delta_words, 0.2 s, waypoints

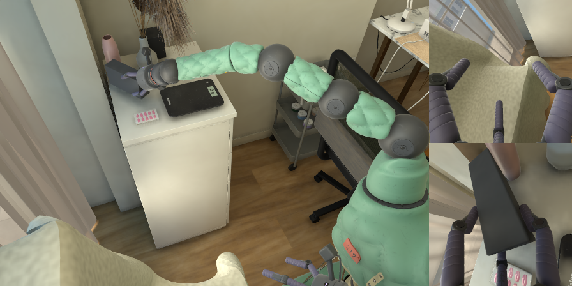R -310 807 1002, -68 56 47, 56 0 83, 70. L 122 747 261, -78 40 48, 58 18 79, 102. Camera 896, -1 75 66, 100 1 0

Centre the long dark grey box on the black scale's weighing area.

R right 10 up 1 away 1 ccw 2 close 3 L right 0 tipaway 0
